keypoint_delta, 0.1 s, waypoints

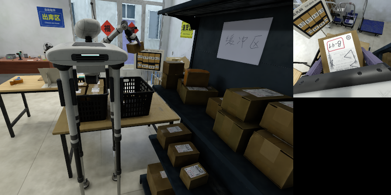R -102 112 1634, 46 75 48, 73 -1 -69, 106. Base. Camera 901, 2 39 92, 100 -5 0

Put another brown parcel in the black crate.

R486532522480512484484508519 B501500500
